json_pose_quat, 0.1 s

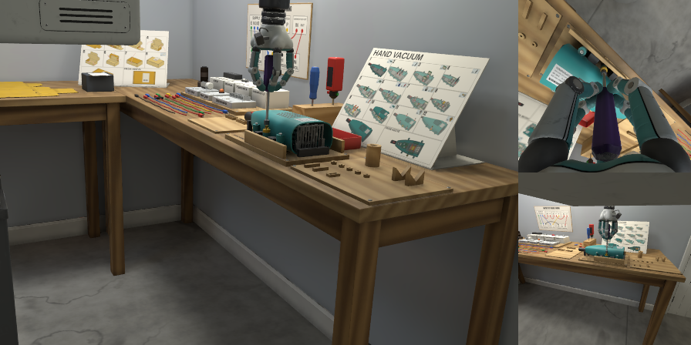R 598 269 1026, -1 3 -100, 19 98 3, 19, tips 0 -19 146, 19 -6 146, 10 14 145, -9 13 144, -16 -5 145. Base. Camera -69 -916 1179, 46 84 -27, 88 -47 4
{"arm": {"position": [0.598, 0.269, 1.026], "rotation": [0.006, -0.097, -0.995, -0.015], "gripper": 0.019, "thumb": [0.000, -0.019, 0.146], "index": [0.019, -0.006, 0.146], "middle": [0.010, 0.014, 0.145], "ring": [-0.009, 0.013, 0.144], "little": [-0.016, -0.005, 0.145]}, "base": [0.000, 0.000, 0.000]}

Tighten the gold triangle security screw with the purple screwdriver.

{"arm": {"position": [0.597, 0.270, 1.026], "rotation": [0.008, 0.084, -0.996, -0.012], "gripper": 0.004, "thumb": [0.001, 0.001, 0.133], "index": [-0.011, -0.005, 0.126], "middle": [0.000, -0.003, 0.133], "ring": [-0.001, 0.000, 0.136], "little": [0.004, -0.002, 0.133]}}
